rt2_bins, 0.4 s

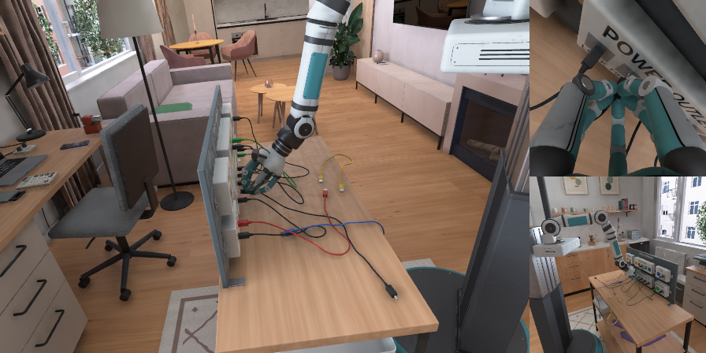R 639 310 894, 54 43 -73, 42 -88 -21, 11, tips 0 -14 145, 11 -4 144, 7 10 145, -8 12 146, -12 -6 145. Base. Camera 146 1029 1410, 45 -75 -48, -88 -47 -9

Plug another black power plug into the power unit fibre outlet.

0 128 128 131 128 128 128 242 128 128 128 128 128 128 128 128 128 128 128 128 128 128 128 128 128 128
